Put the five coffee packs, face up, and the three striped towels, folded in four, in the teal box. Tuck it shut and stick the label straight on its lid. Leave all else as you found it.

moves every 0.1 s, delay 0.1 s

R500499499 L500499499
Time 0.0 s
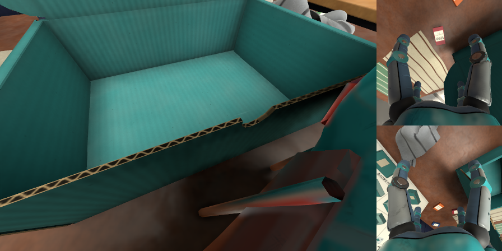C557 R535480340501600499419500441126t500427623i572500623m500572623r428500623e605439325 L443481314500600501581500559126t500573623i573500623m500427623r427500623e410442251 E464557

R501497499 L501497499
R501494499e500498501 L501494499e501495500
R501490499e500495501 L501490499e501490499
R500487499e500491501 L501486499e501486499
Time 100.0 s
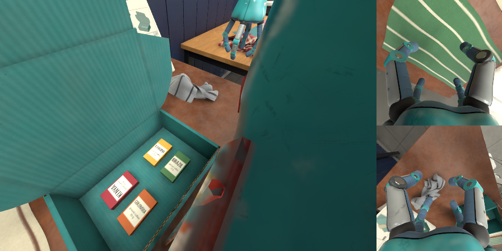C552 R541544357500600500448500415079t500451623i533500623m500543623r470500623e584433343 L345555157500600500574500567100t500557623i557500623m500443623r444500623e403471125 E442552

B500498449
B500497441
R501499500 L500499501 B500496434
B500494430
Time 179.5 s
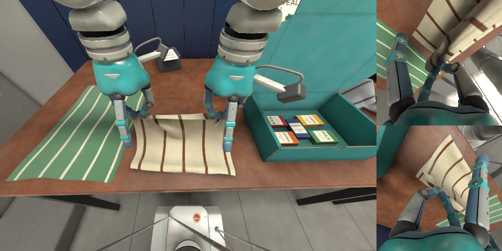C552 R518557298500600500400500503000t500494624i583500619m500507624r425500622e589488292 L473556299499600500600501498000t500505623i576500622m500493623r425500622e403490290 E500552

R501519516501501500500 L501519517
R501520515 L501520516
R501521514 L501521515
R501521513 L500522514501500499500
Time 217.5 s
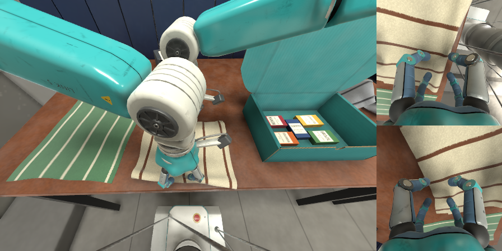C552 R498578312500600500407500464051t500468623i532500623m500532623r467500624e562497291 L496578274500600500583500444051t500532623i531500623m500468623r468500623e427504288 E500552

R501496500500518500500 L500495498500489500500r501500500
R501496501500517500500r501500500 L500496497501489500500
R500496501500517500500m500499500r501500499e500498501 L500496497501490500500
R500496501500518500500 L500496497500490500500
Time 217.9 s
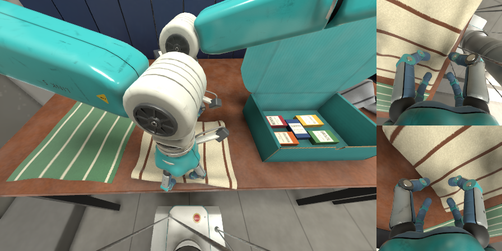C552 R498577313500600499400500490051t500468623i532500623m500532623r467500624e562497291 L496576274500600501591500458051t500532623i532500623m500468623r469500623e427506288 E500552

R500496501500517500500 L500496498500490500500
R500497500500515500500 L500496498500491500500
R500497500501513500500 L500496498500492500500r499500500
R500497499501510500500 L500497498500494500500
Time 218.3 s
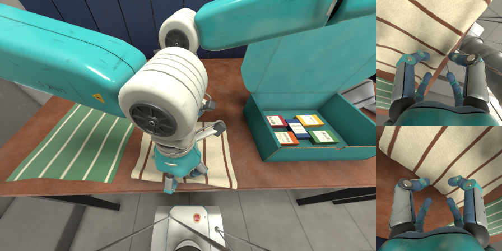C552 R498576313501600500401501515050t500468623i532500623m500531623r468500623e562498291 L496575273500600500596500472051t500532623i532500623m500468623r469500623e426507287 E500552

R501497499500506500500 L500498498500496501500
R501498500500503500500
L500499499500499500500
hold
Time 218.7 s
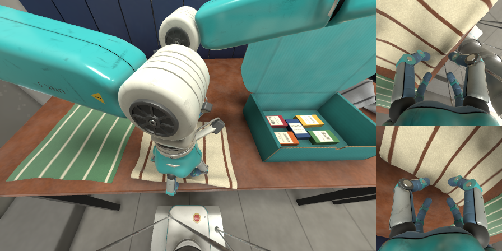C552 R498576313501600500403501523050t500468623i532500623m500531623r468500623e563498291 L496574273499600500597501477051t500532623i532500623m500468623r468500623e426507287 E500552

hold
Lt500502501i503500501m500498500r497500501
Lt500511504i514500502m500489503r486500502
Lt500525504i537500501m500474503r464500501
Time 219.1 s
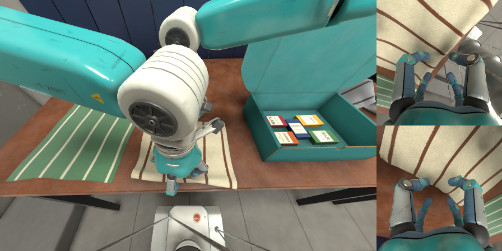C552 R498576313501600500403501523050t500468623i532500623m500531623r468500623e563498291 L496574272500600500597500477058t500536624i536500624m500465624r464500624e426507287 E500552

Lt500531500i554500489m500468500r444500488
Lt500527497i548500483m500471497r457500487
Lt500516497r477500489
Lt500509498i514500491r489500492
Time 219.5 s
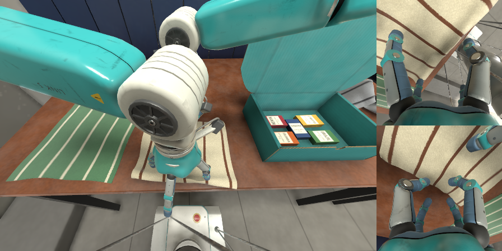C552 R498576313501600500403501523050t500468623i532500623m500531623r468500623e563498291 L496574272500600500597500477125t500569624i590500613m500431624r413500616e426507287 E500552

Li506500495r491500493
Lt500501499i503500498
Rt500498501i503500501m500502500r497500501
Rt500489504i514500502m500512503r484500503
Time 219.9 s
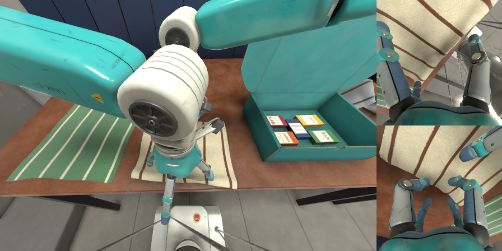C552 R498576313501600500403501523051t500467623i532500623m500532623r468500623e563498291 L496574272500600500597500477126t500573623i597500608m500428624r405500609e426507287 E500552

Rt500474504i537500501m500527503r461500500
Rt500469500i554500489m500533500r450500492
Rt500474497i548500483m500530497r457500486
Rt500483496
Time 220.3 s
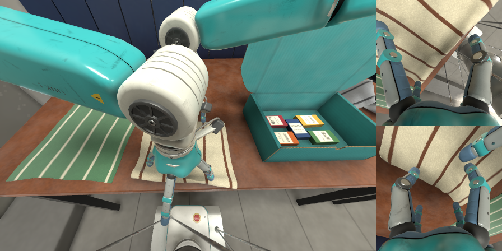C552 R498576313501600500403501523115t500436625i582500618m500564626r420500620e563498291 L496574272500600500597500477126t500573623i596500608m500428624r404500609e426507287 E500552

Ri514500491
Rt500496499i506500495r492500494
Rt500499500i503500498
R500499499t500510500m500492500r495500496 Lt500491500m500508499
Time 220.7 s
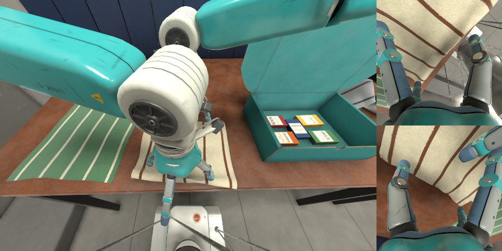C552 R498576313501600500403501523126t500427623i596500609m500573624r407500611e563498291 L496574272500600500597500477126t500573623i596500608m500428624r404500609e426507287 E500552

R500500499t500513500m500488500 L500500499t500487500m500511499
R500502499t500511499m500490499 L500502499t500488500m500511499
R500502499t500508499m500491499 L500502500t500492500m500511500
R500501499t500506500m500490500 L500502500t500494500m500512500
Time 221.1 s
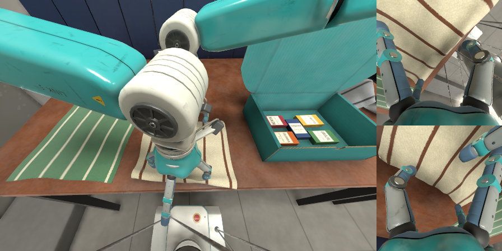C552 R498577313501600500403501523105t500441623i596500608m500560623r404500609e563498290 L496575273500600500597500477104t500558623i596500608m500442623r404500609e426508286 E500552

R500501500t500505500m500489500 L500502499t500495500m500512500
R500502500t500505500m500489500 L500501499t500495500m500512500
R500502499t500506500m500489500 L500501499t500494500m500512500
R500502499t500507500m500489500 L500502499t500492500m500512500
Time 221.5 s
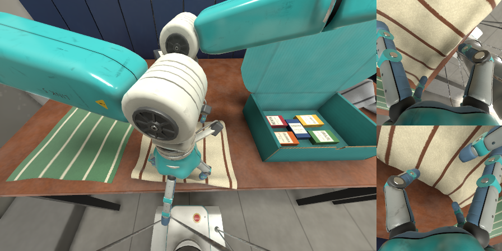C552 R498578313501600500403501523085t500448623i596500608m500547623r404500609e562499290 L496576273500600500597500477082t500552623i596500608m500456623r404500609e426508286 E500552

R500502499t500508500m500488500 L500502499t500492500m500512500
R500502499t500508500m500488500 L500502499t500492500m500505500
R500501499t500507500m500495500 L500502499t500492500m500505500
R500501499t500511500m500495500 L500501499t500488500
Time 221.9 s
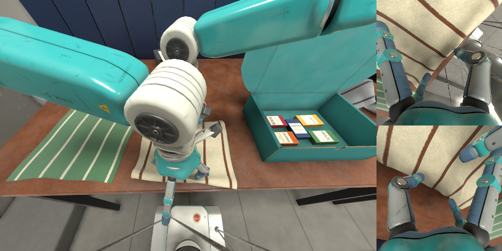C552 R498579313501600500403501523064t500457623i596500608m500534624r404500609e562500290 L496578273500600500597500477063t500541623i596500608m500465623r404500609e426509286 E500552

R500501499t500503500m500497499 L500501499t500498499m500505499
R500502499t500504499i499500501m500489497r501500501 L500502499t500493498i498500502m500513496r503500502
R500502499t500504500i499500500m500499500r499500500 L500502500t500498500i499500500m500501500r499500500
R500501500t500505500 L500502500t500492499i499500501m500507498r501500501
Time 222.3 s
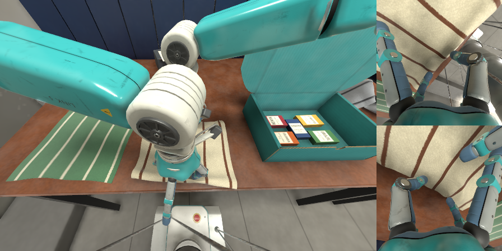C552 R498581313501600500403501523051t500464623i596500609m500528622r404500609e562500289 L496579273500600500597500477046t500534622i595500610m500474621r406500610e426509285 E500552

R500501500t500502500i501500499m500503501 L500502499t500499501i501500499m500494502r498500498
R500501499t500502500i502500498m500502500 L500501499t500499501i503500497r499500499
R500502499i502500498 L500501499t500501501i502500498
R500502499i503500497 L500502499i502500498
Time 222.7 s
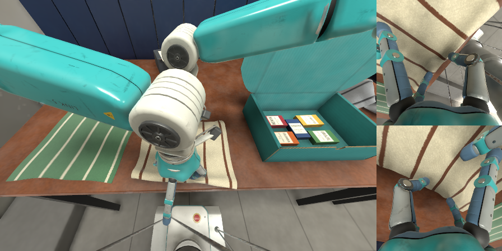C552 R498582313501600500403501523051t500468623i593500611m500531623r405500610e561501289 L496580273500600500597500477049t500532623i594500610m500469623r404500609e426510285 E500552

R500501499 L500502499i503500497
R500501500i503500497 L500501500i503500497
R500502500 L500501500
R500502499 L500502499
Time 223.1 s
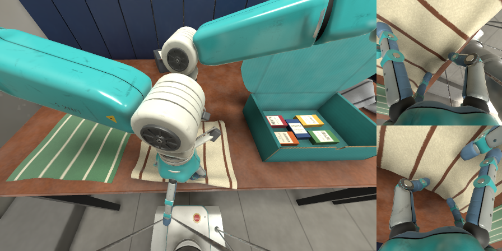C552 R498583313501600500403501523050t500468623i593500612m500532623r405500610e561502289 L496582273500600500597500477050t500532623i594500610m500468623r404500608e427511285 E500552

R500501499 L500502499
R500501499 L500502499
R500502499 L500502499
hold
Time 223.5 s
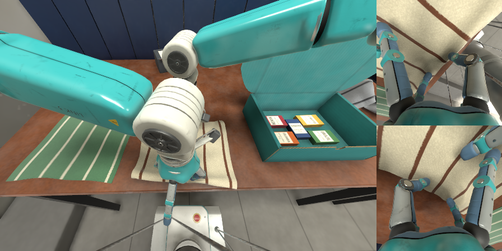C552 R498584313501600500403501523050t500468623i592500612m500532623r405500610e560502288 L496583272500600500597500477050t500532623i594500610m500468623r404500608e427511284 E500552

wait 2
R500500499 L500500500
R500501497 L500501500
R500502496 L500501499
R500502496 L500501499
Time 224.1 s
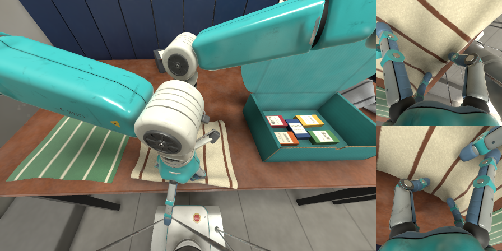C552 R498585313501600500403501523050t500468623i592500612m500532623r405500610e560503288 L496584273500600500597500477050t500532623i594500610m500468623r404500608e427511284 E500552

R499502497 L500502499
R499502498 L500502499
R500502499 L500502499
R501501499 L500502499
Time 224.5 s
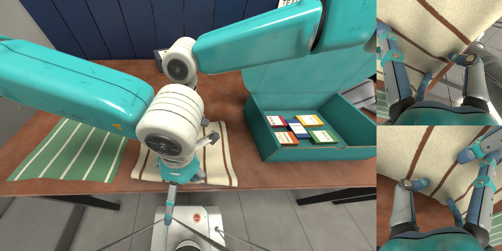C552 R498587312501600500403501523050t500468623i592500612m500532623r405500610e560504287 L496585273500600500597500477050t500531623i594500610m500468623r404500608e427512284 E500552

R501501499 L500501500
R500502500 L500501500
R500503500 L500501499
R501503499 L500502499
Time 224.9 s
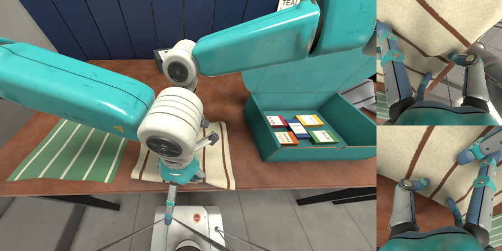C552 R498588312501600500403500523050t500468623i592500612m500531622r405500610e559504287 L496586273500600500597500477050t500531623i594500610m500468623r404500608e427512283 E500552

Rm500501501
Rt500501500 L499502500
R501502499m500500501 Lt500502500
Rt500504499i503500497m500494499r500500499
Rt500508498i500500499m500489497r503500502 Lt500502501m500501500
Ri497500502r505500504
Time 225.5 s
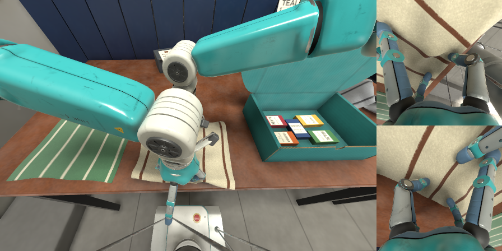C552 R498588312500600500403500523046t500470622i592500612m500529622r406500611e560505287 L496586273500600500597500477050t500531622i594500610m500468623r404500608e427513283 E500552

Ri496500503m500494499r505500504
Rt500506499m500492499 Lt500496500i502500498m500504500
R500501500t500511497m500486495
Rt500512496i501500500m500484494r501500501 Lt500496500m500504500
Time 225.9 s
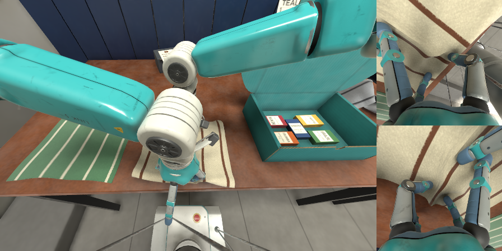C552 R498588312501600500403501523028t500478621i585500617m500519620r413500616e559505287 L496586273500600500597500477047t500530623i594500611m500469623r404500608e427513283 E500552

R500501499t500511496m500487494 Lt500496500m500504500
R500501499t500508498i499500500m500491497r502500501 L499501499t500496500m500504500
R500501500t500506499i498500501m500494498 Lm500504500
R500502500t500506499i496500502m500493498 Lt500496500m500504500
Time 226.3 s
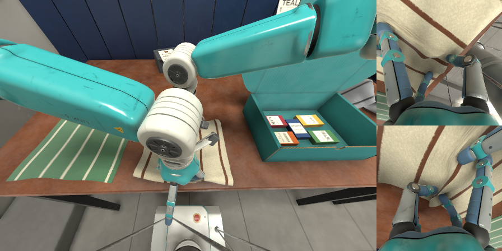C552 R498589312501600500403501523006t500488618i585500617m500507616r415500617e559505287 L496586273500600500597500477039t500525623i594500611m500473623r404500608e427513283 E500552

Rt500507498i495500503m500492497r503500502 L499502500m500504500
Rt500508497i495500503m500490496r504500502 Lt500497500m500504500
R501502499t500510496i495500503m500489495 Lt500497501m500504501
R501502499 Lt500497501m500504501
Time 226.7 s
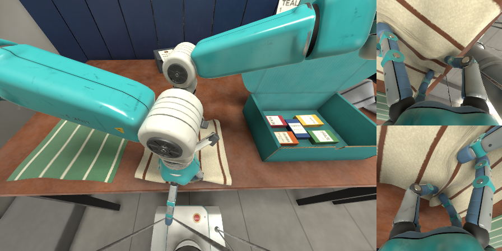C552 R498588312501600500403501523004t500489619i581500619m500507617r419500619e559505287 L496586273500600500597500477032t500522622i594500611m500477623r404500608e427513283 E500552

Rt500510496m500488495r503500501 Lt500497501m500505500
R501502499i498500501m500488494r504500502 Lt500496500m500506500
Rr504500502 L499502500t500495500m500506500
Rt500510495m500487493 Lt500495500m500505500
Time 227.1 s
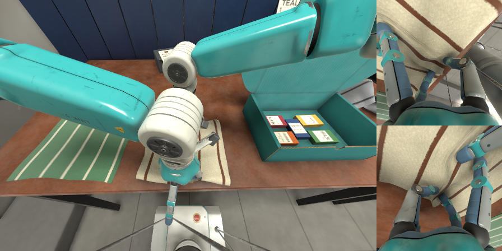C552 R498588312500600500403500523002t500491620i579500620m500507618r422500621e559505287 L496586273500600500597500477023t500517623i594500611m500481623r404500608e427513283 E500552

R501502499 Lt500496500m500506500
Rm500486492 L499501499t500496500m500506500
R501502500r501500500 Lt500496500m500506500
L499502500t500495500m500506499
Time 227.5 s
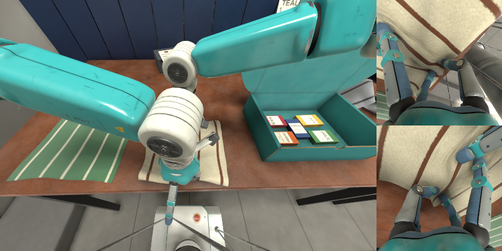C552 R498588312500600500403500523002t500492620i579500621m500507619r424500622e559505287 L496586273500600500597500477014t500513623i594500611m500486624r404500608e427512283 E500552

Lt500498499m500504498
R501502499 Lt500492496i501500499m500513494r502500502
L499502500t500486492i499500501m500521488r504500503
Lt500483490i496500503m500525484r505500504
L499501499i494500504r505500504
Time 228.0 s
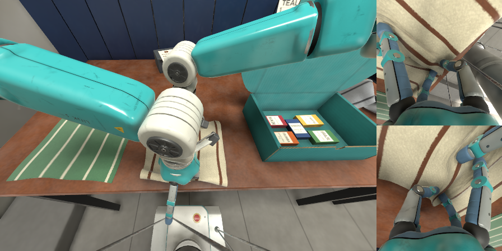C552 R498588312500600500403500523002t500492620i579500621m500507619r425500622e559505287 L496586273500600500597500477007t500510623i593500612m500490622r407500611e427512283 E500552

Li494500504m500521486r505500504
R501501500 Li494500504m500521487r505500504
L500502499i494500504r506500504
R501502500 Lr506500504
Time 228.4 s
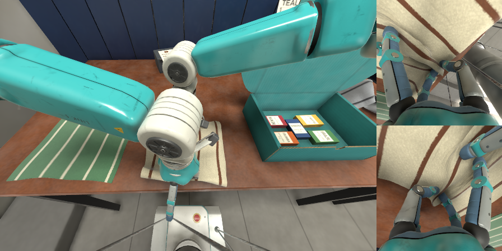C552 R498588312500600500403500523002t500492620i579500621m500507619r425500622e559505287 L496586273500600500597500477005t500510623i587500616m500492621r412500615e427513283 E500552

Rt500510494i499500500 Li494500503r506500503
Li494500503r506500503
Ri498500501 Li494500503r506500503
Ri497500501 Li494500503r505500503
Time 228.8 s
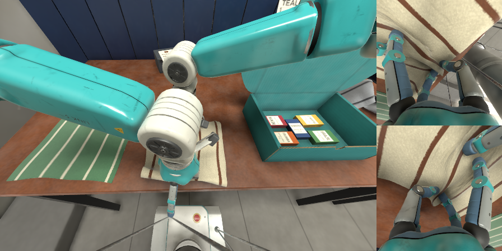C552 R498588312500600500403500523002t500492620i578500621m500507619r425500622e559505287 L496586273500600500597500477005t500510622i580500619m500491621r420500619e427513283 E500552

Lr504500502
hold
Lr502500501
hold
L500501500
hold
